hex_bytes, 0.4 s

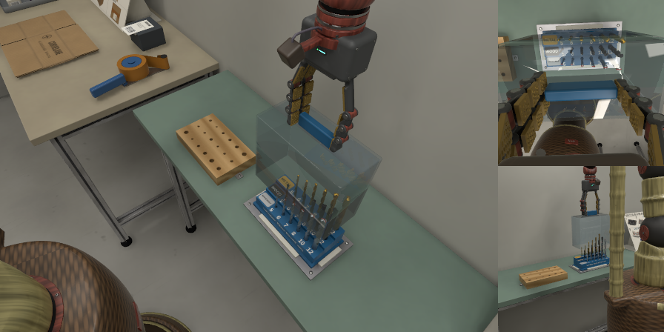R 115 377 398, 0 100 -1, 60 -1 -80, 79. Camera 1576, -1 77 64, 100 1 0

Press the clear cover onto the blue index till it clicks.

800803A8D800800800789
